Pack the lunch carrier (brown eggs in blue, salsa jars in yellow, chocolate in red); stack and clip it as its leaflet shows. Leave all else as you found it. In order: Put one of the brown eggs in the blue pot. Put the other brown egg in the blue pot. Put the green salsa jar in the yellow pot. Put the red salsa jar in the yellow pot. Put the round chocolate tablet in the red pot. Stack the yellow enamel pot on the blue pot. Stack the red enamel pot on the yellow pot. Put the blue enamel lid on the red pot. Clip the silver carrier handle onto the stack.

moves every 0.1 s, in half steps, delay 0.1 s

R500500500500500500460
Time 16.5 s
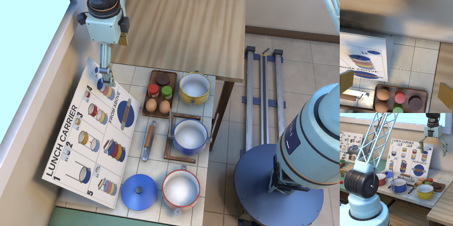C560 R456696415500600500513500599176e546537394

R506502498500498500460
R513506496500494500460
R528514490500488500460
R545522483500482500460
R564530476500474500460
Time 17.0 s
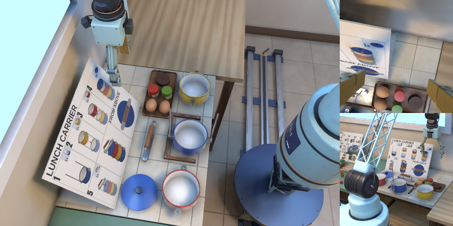C560 R461698413500600500505500600123e548535394

R579536472500468500460
R585540470500466500460
R587540469499464498463
R584540468499464498500
R581538469499466498500
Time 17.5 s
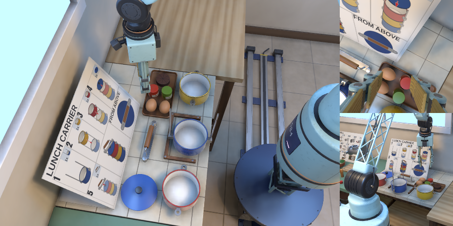C560 R481708406499600500477499597058e553531391

R572532474499472498500
R559528479499476496500
R544522486499482496500
R526512491499490496500
R513506496499496498500
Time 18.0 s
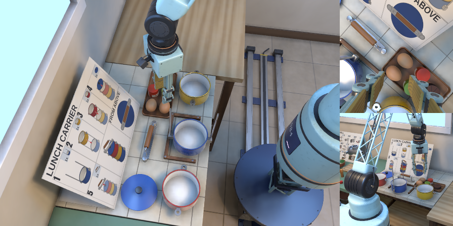C560 R497715400499600501455499589057e556529389

R504502499499498498500
hold
hold
R500502500
R499510498500502500500
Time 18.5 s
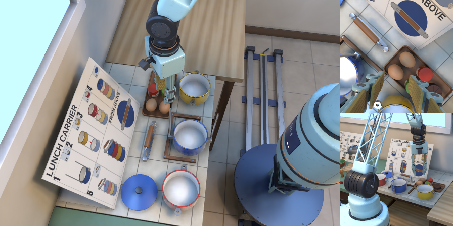C560 R497716400500600500455500589057e556529389

R497524497500504500500
R495546497500506500500
R495564497500506500500
R495570497500504500500
R498562499
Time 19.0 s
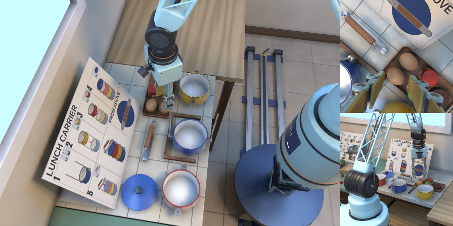C560 R496726399500600500458500591057e548534390

R500548500
R502534499
R502524499
R500518500
hold
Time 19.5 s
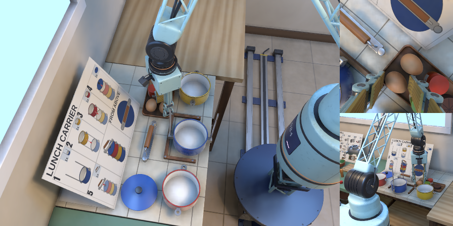C560 R496737399500600500458500591057e539542391

hold
hold
R500500500
R500502500500500500489
hold
hold
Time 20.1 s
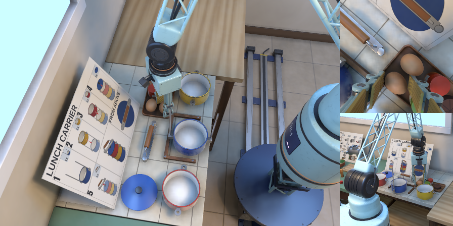C560 R496738399500600500458500591057e538543391

hold
R500498500500500500495
R500488500
R500472500
R500448500
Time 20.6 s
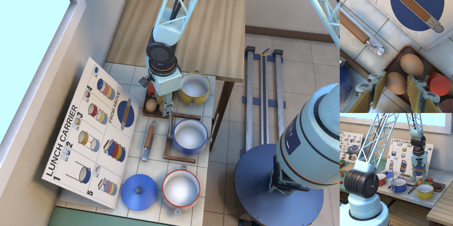C560 R496737399500600500458500591048e539542391

R504430499
R519424495499494498500
R537436490501486496500
R559460481502476493500
R578484474504468491500
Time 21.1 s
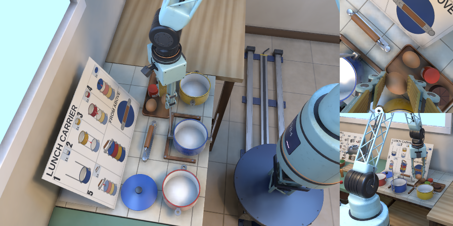C560 R500721398500600501454499589048e553531388

R578500468506464490500
R569504466506464490500
R554504462507464488500
R543504461507464490500
R532506458507464490500
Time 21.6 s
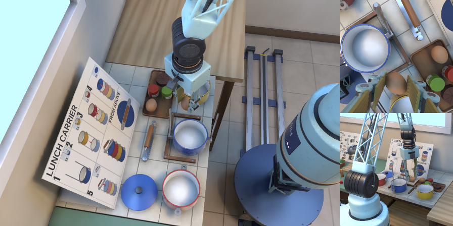C560 R519719389505600508427499568048e559526378

R523506456506464492500
R514504454506464492500
R508504454507464494500
R501504452507464496500
R497504451507464496500
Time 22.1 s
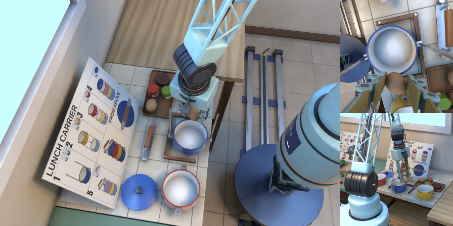C560 R523720379507598516410500543048e558526367

R492502450507464496500
R489502453506468498500
R492502465504476499500
R496502478502484499500
R497502490500492500500
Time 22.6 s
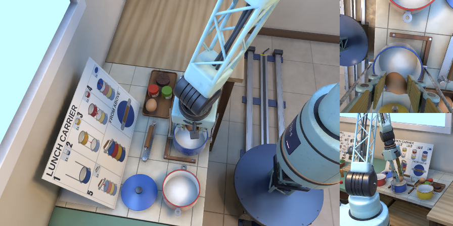C560 R522721367504597525401500513048e557528353

hold
hold
hold
R501506502500498500500
R499518504500496500500
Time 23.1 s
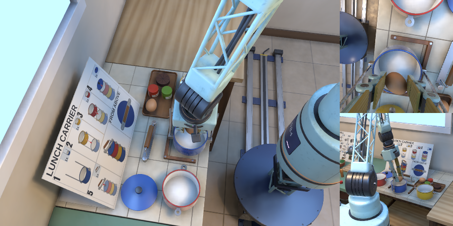C560 R521721366503597525401500511048e557528353

R501534510
R500546515501498502500
R500550515
R501542510
R502530508
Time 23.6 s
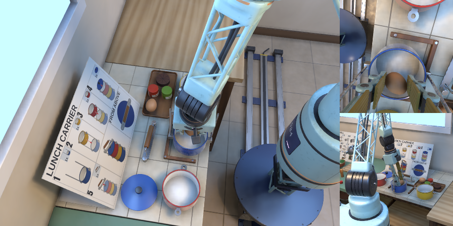C560 R521730369503597525400500509048e548534353

R502522506
R501516504
R501512502
R501506502
hold
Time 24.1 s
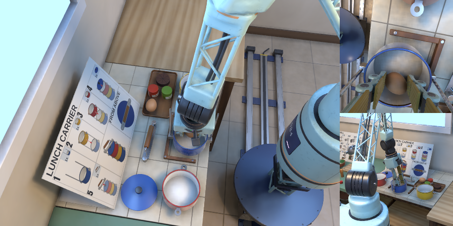C560 R522736370502597525400500509048e543539353

R500500500
hold
R500500500502500499510
R500500500502500499506
hold
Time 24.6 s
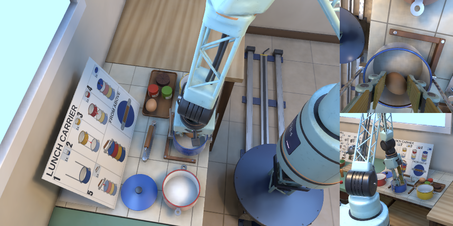C560 R522737370502597526400500509048e542539352

hold
R500498500
R499488498
R500476494
R501452487
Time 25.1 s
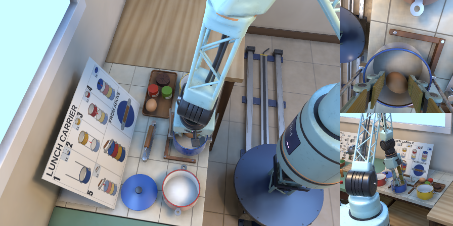C560 R522736370502596526400500509054e543539352

R498436484
R501432487498504499500
R504444499496508499500
R508464523494518500500
R512484542490526501500
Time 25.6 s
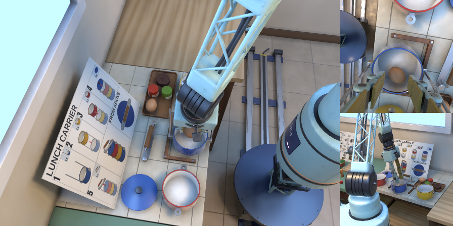C560 R522721367502597525401499511054e557528354

R493502556488532501500
R471506560488534501500
R441508562490534503500
R422510561490534503500
R411510560491536505500
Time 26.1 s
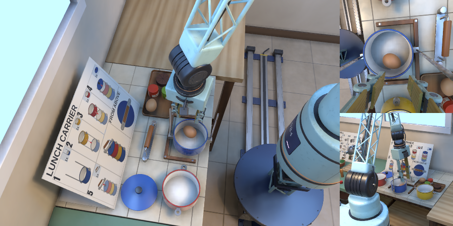C560 R517720381506599514408500538054e556527370

R409510561490536509500
R411510560493534510500
R416510557493532510500
R428508547494528510500
R443506541496522509500
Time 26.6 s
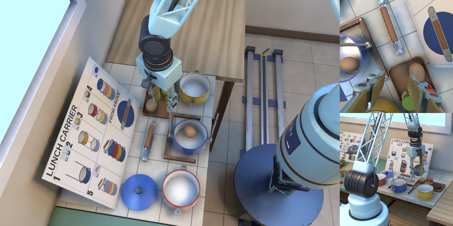C560 R494723396505600503424502565054e546535386

R462504527498514509500
R477504515500508506500
R490500507502504506500
R498500501
hold
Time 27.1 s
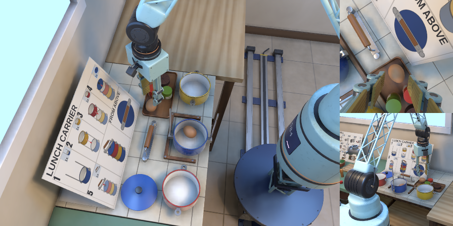C560 R484724403501600499433501575054e544538391

hold
R500510500
R500522500
R500540500
R499548498
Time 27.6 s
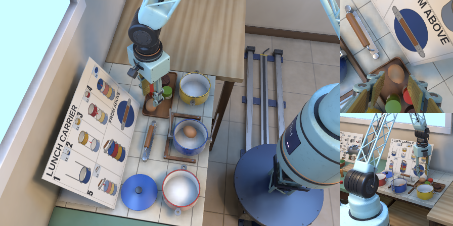C560 R485726403500600500433500574054e543539391

R499544498
R502534499
R501522502
R500516500
R500510500
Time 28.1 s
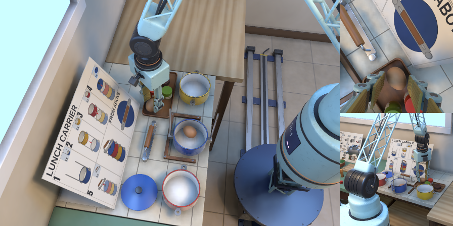C560 R485736402500600500433500574054e536545393

hold
hold
hold
R500500500500500500488
hold
